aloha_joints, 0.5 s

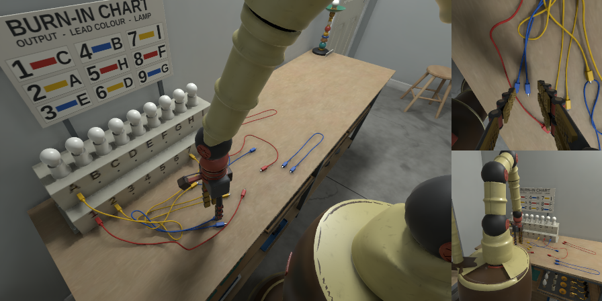R joints 6 9 44 107 0 20 124, 452 -43 75, 1 0 -100, 77 -64 1, 44. Torso joints 221. Base. Camera 279 290 688, 28 -66 -70, -91 -41 2
[0.103, 0.152, 0.762, 1.874, -0.005, 0.344, 2.169, 0.33, 0.221, 0.000, 0.000, 0.000]

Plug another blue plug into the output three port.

[0.132, 0.163, 0.777, 1.874, 0.003, 0.321, 2.122, 0.17, 0.221, 0.000, 0.000, 0.000]
